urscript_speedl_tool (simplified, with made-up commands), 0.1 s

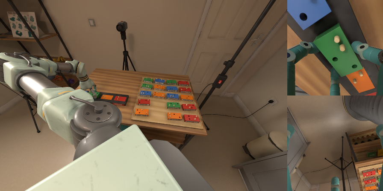R 380 282 -119, 0 100 0, -57 0 82, 142, tips 0 -82 147, 71 41 147, -71 41 147. L -404 533 537, 0 100 0, 17 0 99, 59, tips 0 40 146, 31 -19 146, -31 -18 147. Base. Head 55 45. Camera 577, 0 71 71, 100 0 0

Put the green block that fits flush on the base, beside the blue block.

right: speedl(in_tool([0.000, 0.000, 0.000, 0.00, 0.00, 0.00]), a=5)
right: rq_move(0)
right: set_thumb([0.000, 0.000, 0.000])
right: set_index([0.000, 0.000, 0.000])
right: set_middle([0.000, 0.000, 0.000])
left: speedl(in_tool([0.000, 0.000, 0.010, 0.00, 0.00, 0.00]), a=5)
left: rq_move(156)
left: set_thumb([0.000, 0.030, 0.010])
left: set_index([0.011, -0.026, 0.004])
left: set_middle([0.000, -0.020, 0.010])
set_base([0.000, 0.000, 0.00])
set_head([0.00, 0.00])
